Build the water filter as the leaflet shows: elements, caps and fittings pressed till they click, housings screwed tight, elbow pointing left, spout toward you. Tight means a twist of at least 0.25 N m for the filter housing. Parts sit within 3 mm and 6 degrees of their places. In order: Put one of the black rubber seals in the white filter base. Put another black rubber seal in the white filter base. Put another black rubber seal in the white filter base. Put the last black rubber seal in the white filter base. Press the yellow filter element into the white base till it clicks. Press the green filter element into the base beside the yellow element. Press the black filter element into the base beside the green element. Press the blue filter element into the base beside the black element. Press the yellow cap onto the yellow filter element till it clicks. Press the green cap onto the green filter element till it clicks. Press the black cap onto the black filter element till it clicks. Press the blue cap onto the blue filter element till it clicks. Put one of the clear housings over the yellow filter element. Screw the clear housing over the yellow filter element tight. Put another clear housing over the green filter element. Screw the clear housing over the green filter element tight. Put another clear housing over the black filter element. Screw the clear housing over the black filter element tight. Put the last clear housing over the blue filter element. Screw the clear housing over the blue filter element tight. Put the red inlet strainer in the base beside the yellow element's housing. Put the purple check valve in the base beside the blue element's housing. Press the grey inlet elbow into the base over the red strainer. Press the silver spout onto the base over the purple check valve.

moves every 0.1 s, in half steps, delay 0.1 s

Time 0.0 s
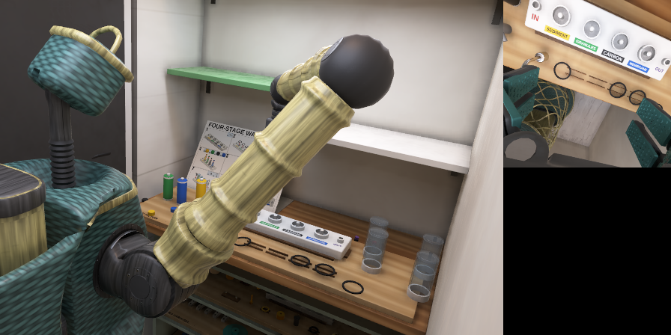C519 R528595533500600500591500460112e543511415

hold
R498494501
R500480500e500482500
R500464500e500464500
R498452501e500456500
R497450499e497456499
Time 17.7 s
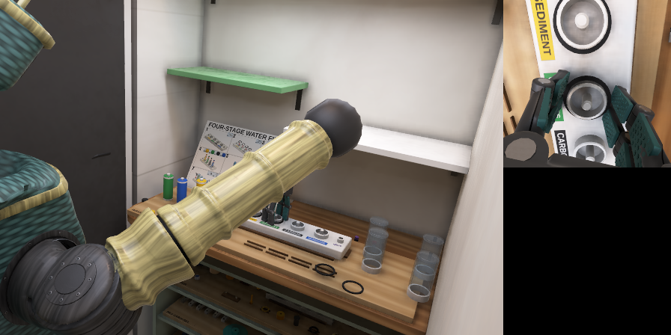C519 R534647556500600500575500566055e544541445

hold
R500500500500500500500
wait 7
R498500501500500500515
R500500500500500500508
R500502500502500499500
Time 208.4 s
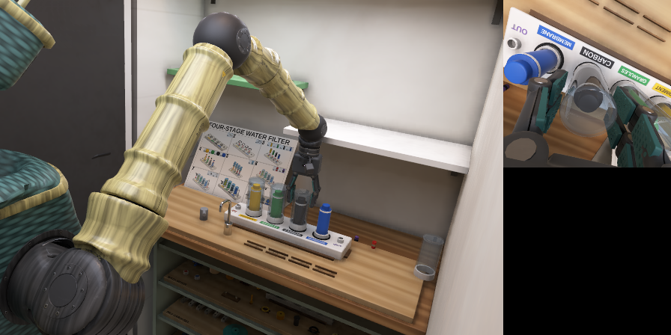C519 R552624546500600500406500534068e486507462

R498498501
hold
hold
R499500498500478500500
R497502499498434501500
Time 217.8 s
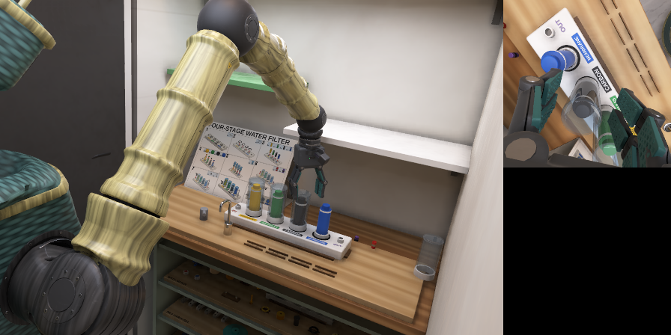C519 R553616535510599497403509476070e488498449

R550520389477462469500
R571524401474462468500
R592526418472462467500e474514534
R604526434470466468500e489530549
R614526452466468469500
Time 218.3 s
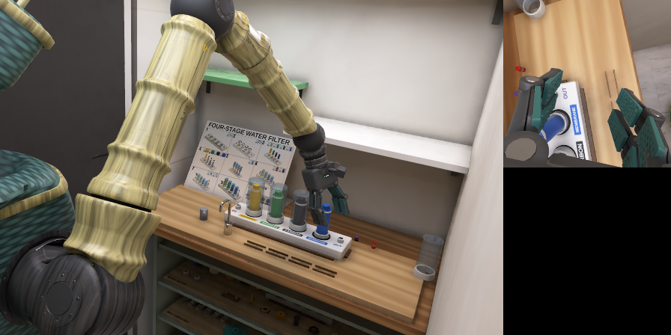C519 R570620508541590487424526441070e477493448

R620524469464468470500
R622522492462468471500
R621518515460470470500e508594600
R619514533461472472500
R617512548461476474500
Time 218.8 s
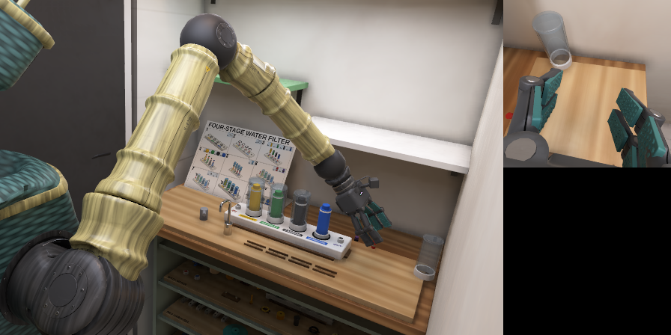C519 R602627502567570476452517414070e480510468

R604506540468480477500
R590500527474486481500
R565494507483492488500
R540494495e520520506
R517494494498498496500e511506499
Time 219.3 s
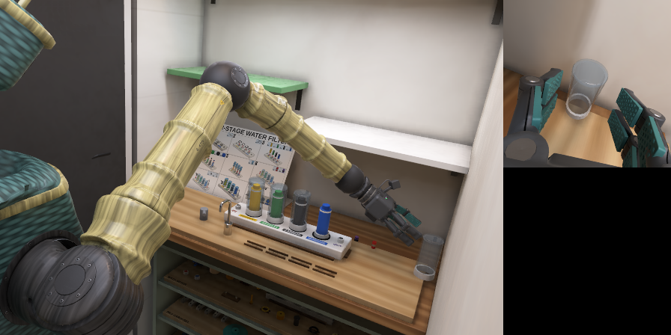C519 R628629509581551471467500406070e488532483

R505496497
hold
hold
hold
hold
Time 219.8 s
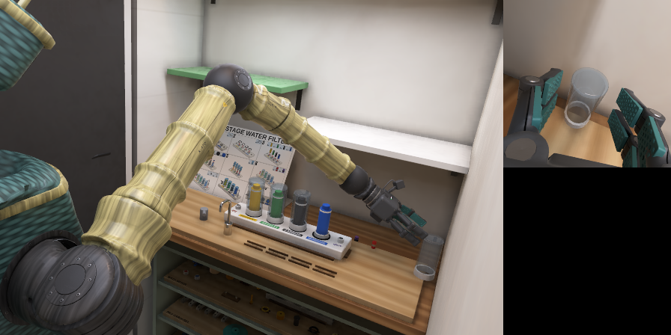C519 R630628509582550472468499405070e490533482

R512508497
R525516493
R540524486
R543524484502498499500
R533518489
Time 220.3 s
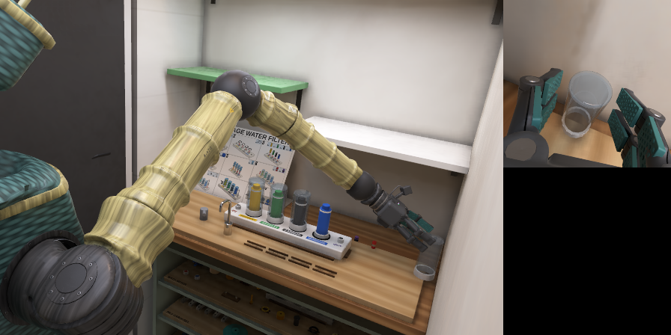C519 R637632507582550472467499405070e494536483

R519512493
R508502498500500500500
R500500500500500500476
hold
hold
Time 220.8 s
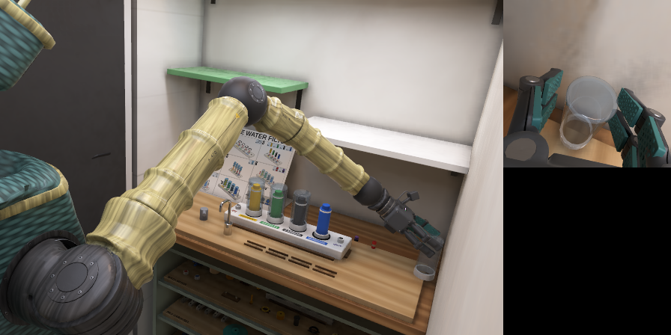C519 R641634505582550472468500405067e498539483

R500498500
Re506496495
Re518486483
R500502500e528480474
R499502498500500500500e533478467
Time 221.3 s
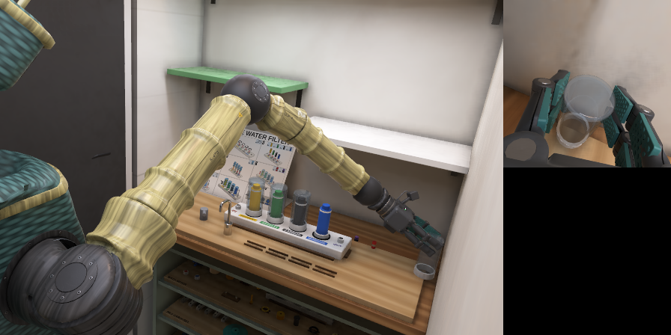C519 R641634505582550472468500405055e500537481

Re538478463
R500504500e543476458
Re547476454
Re548480451
R499506498e548484451
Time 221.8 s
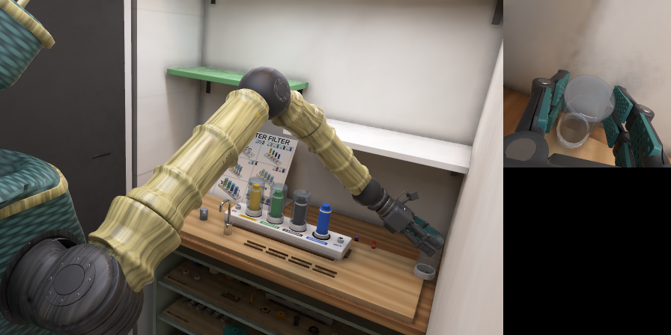C519 R641634506582549472468500405055e510532471

Re550486451
Re551490448
R500508500e554494444
R499508498502500504500e556498445
Re556500444
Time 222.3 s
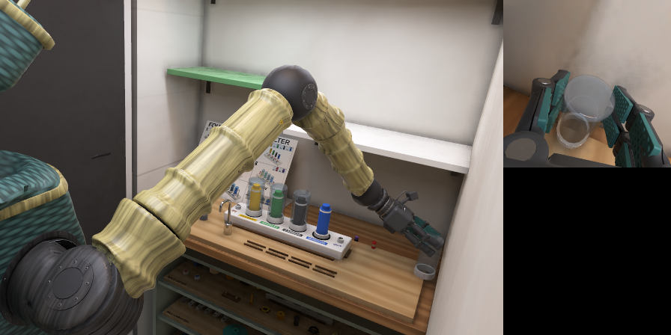C519 R641633506583549472468500405055e522528458

R499510498e557506443
Re557510443
R498510501e557514443
R498512501e556520444
R498512501502500504500e556524444
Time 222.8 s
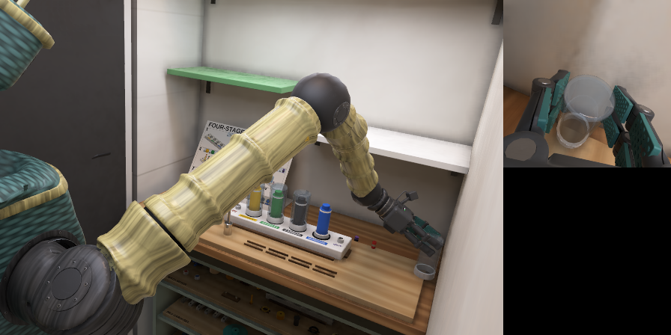C519 R641633506583548472468500405055e536530444

Re554528444
Re552530445
R498514501e551534448
R496514502502500504500e549538449
Re547542450
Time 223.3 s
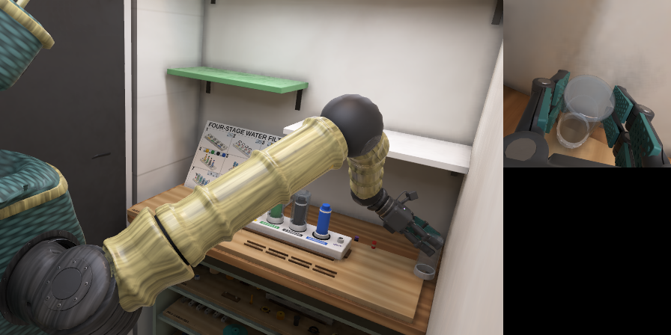C519 R641633505583548472468499405055e549536431

Re544544453
R496514502e543546454
R497516503502498504500e540550457
Re537552461
R495514503e533550463
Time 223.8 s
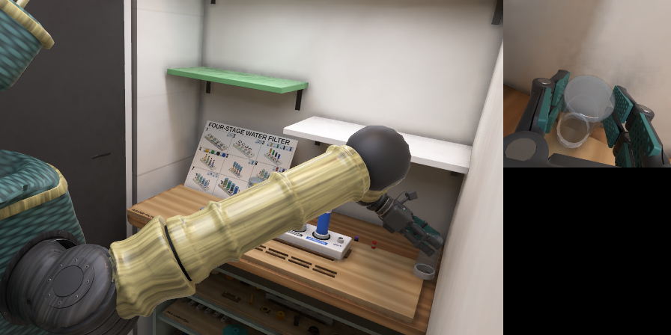C519 R641632505583548472468499405055e560547420

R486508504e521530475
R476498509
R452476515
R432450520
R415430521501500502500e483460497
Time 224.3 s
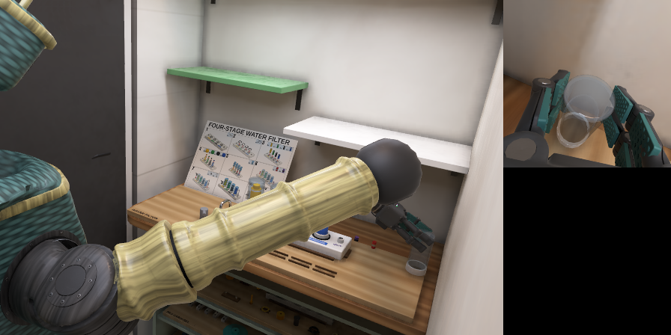C519 R634629508582550473469500405055e563551415

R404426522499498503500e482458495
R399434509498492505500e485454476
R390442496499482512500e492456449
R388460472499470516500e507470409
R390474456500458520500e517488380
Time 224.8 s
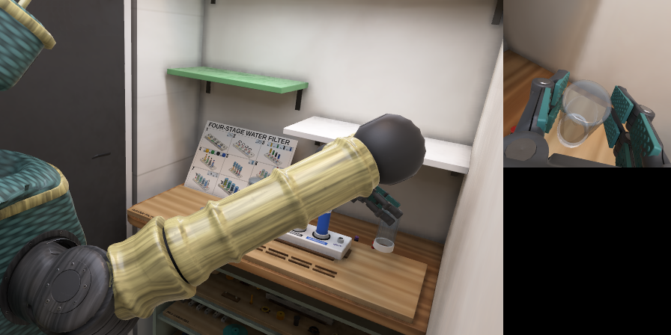C519 R607612510582555482479498402056e560540409

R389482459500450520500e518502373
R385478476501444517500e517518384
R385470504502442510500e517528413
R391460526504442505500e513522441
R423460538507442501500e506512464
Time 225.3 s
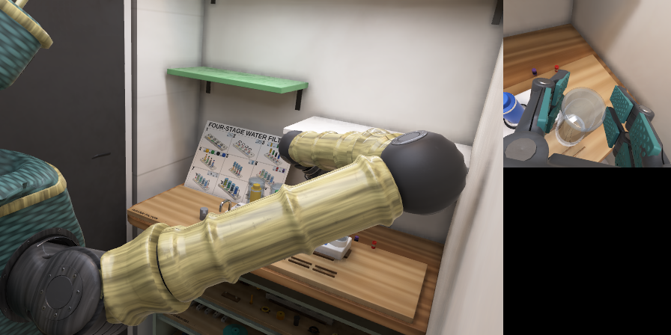C519 R574603508574564522529499404055e564541380

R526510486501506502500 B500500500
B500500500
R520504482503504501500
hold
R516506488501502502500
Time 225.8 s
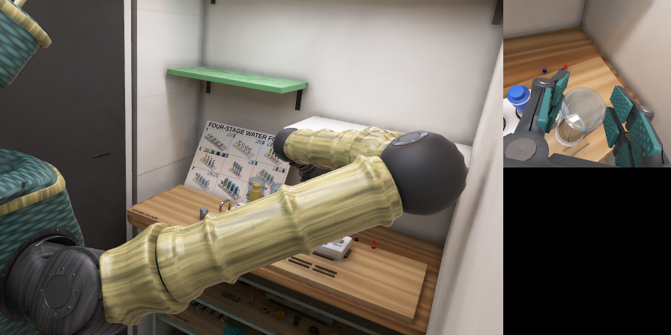C519 R574603508574564522530499405055e564541380

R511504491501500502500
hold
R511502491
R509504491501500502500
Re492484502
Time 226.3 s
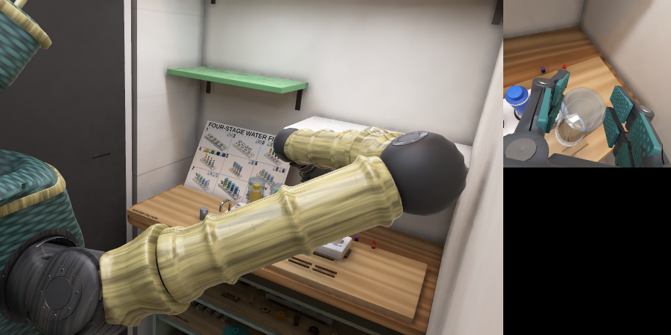C519 R574603508574564522530499405055e564541380

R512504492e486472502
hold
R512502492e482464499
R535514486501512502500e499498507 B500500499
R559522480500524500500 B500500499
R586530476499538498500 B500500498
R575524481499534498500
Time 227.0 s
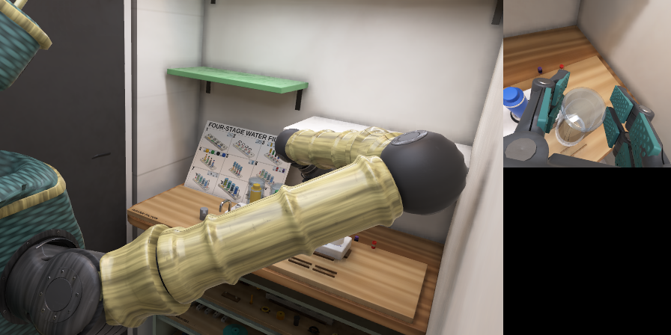C519 R576604507575564519527498404055e564541381

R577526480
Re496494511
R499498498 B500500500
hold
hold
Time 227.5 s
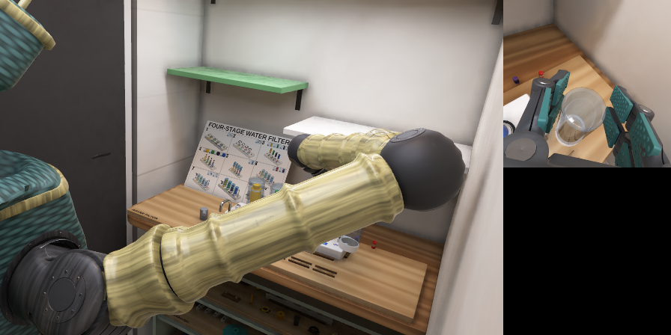C519 R586607504577563508512497401055e563540384

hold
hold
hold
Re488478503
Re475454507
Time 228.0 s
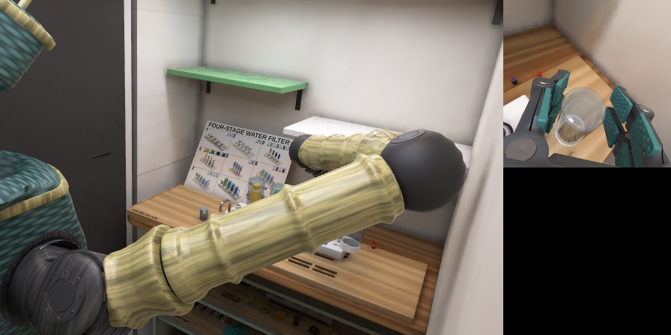C519 R587608504577563508512497401055e563540384

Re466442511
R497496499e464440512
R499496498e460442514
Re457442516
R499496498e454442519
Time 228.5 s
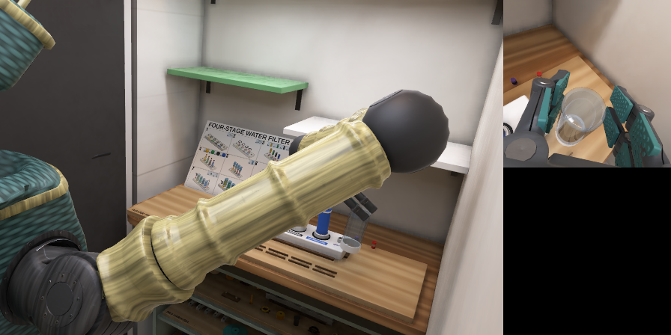C519 R587608504577563508512497401055e555526388

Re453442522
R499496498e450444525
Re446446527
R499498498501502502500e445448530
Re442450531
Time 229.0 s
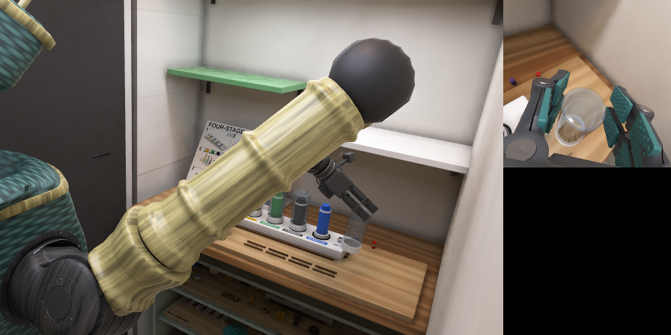C519 R587608504577563508513497401055e541510394

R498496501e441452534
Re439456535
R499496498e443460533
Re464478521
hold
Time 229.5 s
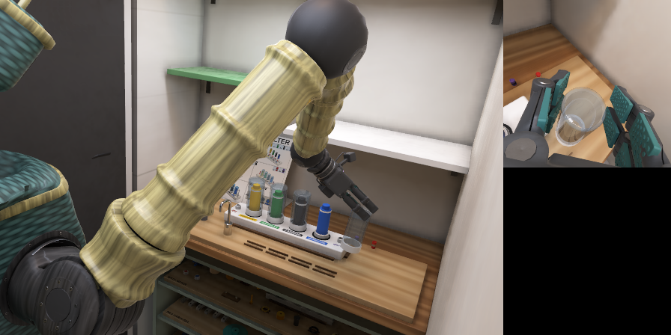C519 R587608504577564508512498401055e525498403

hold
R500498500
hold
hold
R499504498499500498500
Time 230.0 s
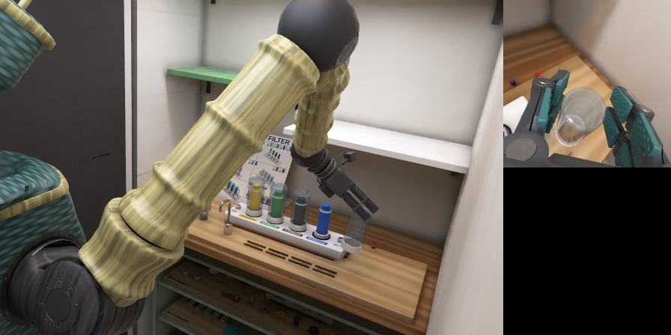C519 R587607504577564508512498401055e524497404

R499508494500500496500
R500518487502500490500
R502526479502500486500
R502540479500500487500e506510522
R502548481501500488500e514516526
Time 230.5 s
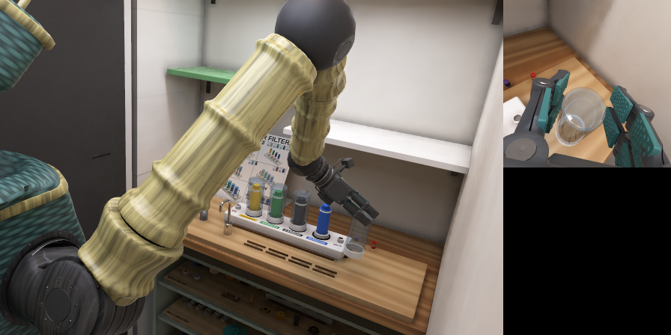C519 R587611501581559508512498401055e523497406

R502548486500500491500e514518526
R501540493500500496500e511516524
R498528496e508512516
R497516499e507508510
hold
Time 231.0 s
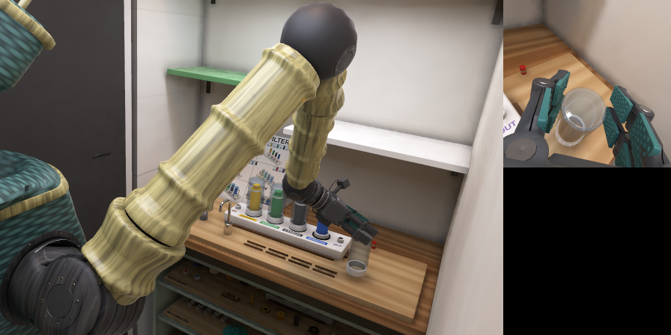C519 R588623498584553509512498401055e526501412

R500502500
hold
hold
hold
R497502499
R498506501
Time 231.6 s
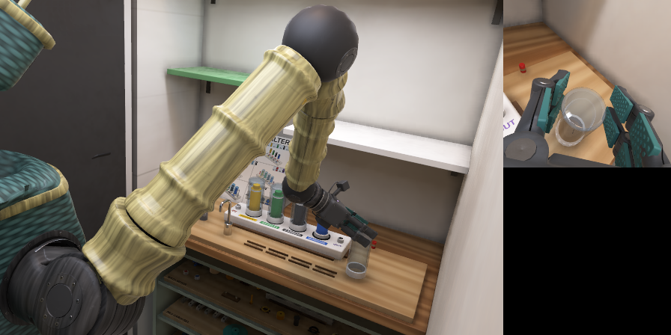C519 R588624498584553509512498401055e527502413

R500508500
R500510500
R498508501
R498498501
hold
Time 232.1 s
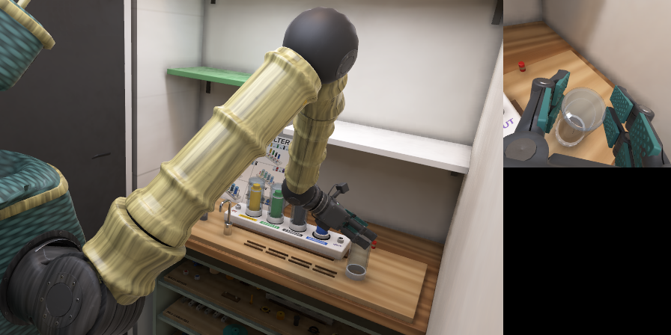C519 R588626498584553509512498401055e527503414

hold
hold
hold
hold
R498500501500500500514
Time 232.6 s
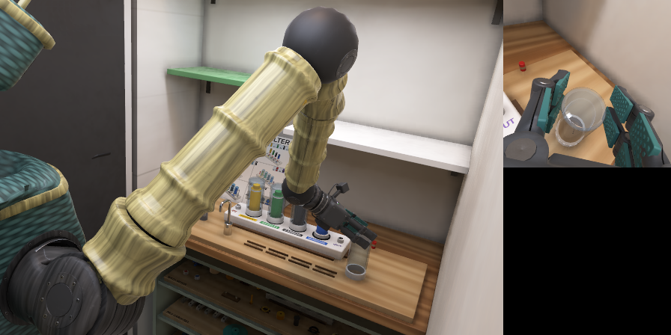C519 R588626498584553509512498401055e527502414

R498500501500500500508
hold
hold
R499496498
R499484498
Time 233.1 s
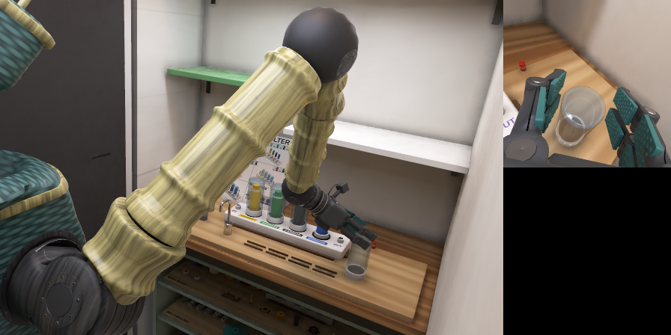C519 R587626498584553509512498401063e527502414

R497474499501500502500
R496472500499500512500
R496480500495498527500
R493494499493496547500e533506423
R488504499494494562500
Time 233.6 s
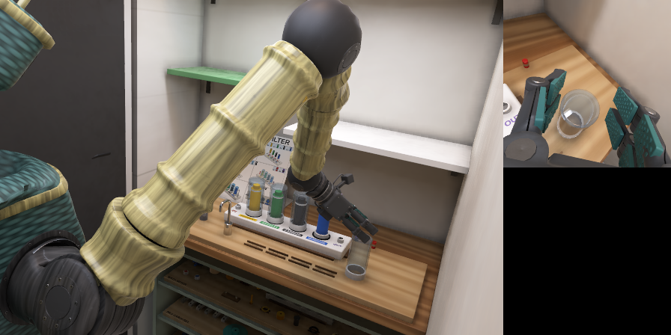C519 R587620498576565508513497401063e526500407

R488512499496492563500e574550413
R488512503497492556507e578562426
R492508502497494541500e560554453
R494504501498496525500e537536474
R494502501499498512500
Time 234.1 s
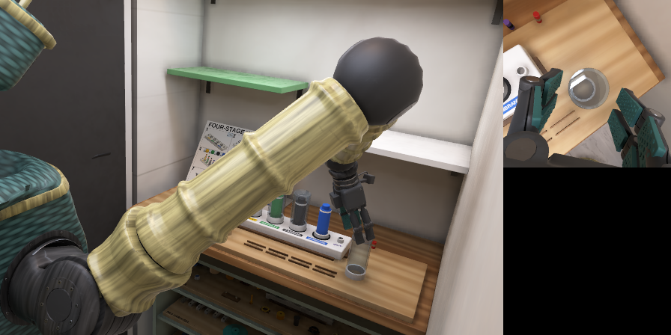C519 R585623497537593507519500402070e543511388

hold
hold
hold
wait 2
R504506500
R509516500
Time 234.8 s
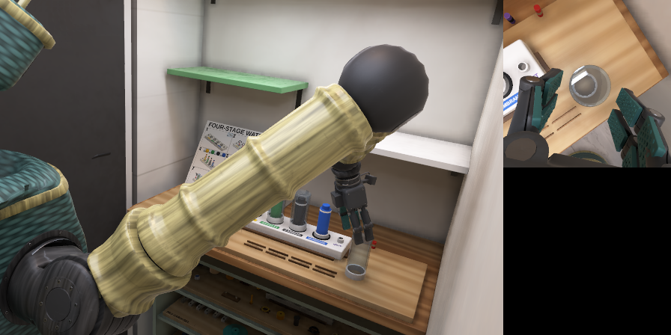C519 R584623497534594507520500402070e545513386

R516530501
R520538504e514518516
R517538503e514520516
R512532503e510516513
R505520502e506510508
